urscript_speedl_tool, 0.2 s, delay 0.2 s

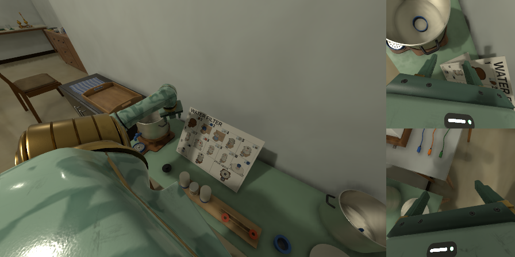R 546 482 -303, 60 80 -8, -12 -1 -99, 110. L -112 485 580, -4 90 42, 95 -9 28, 63. Base. Head 52 44. Camera 730, 0 70 71, 100 0 0

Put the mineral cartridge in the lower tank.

speedl(in_tool([0.000, 0.000, 0.000, 0.00, 0.00, 0.00]), a=5) # right
rq_move(0) # right
speedl(in_tool([-0.288, 0.007, -0.020, 0.03, -0.13, -0.30]), a=5) # left
rq_move(81) # left
set_base([0.000, 0.000, 0.00])
set_head([0.00, 0.00])
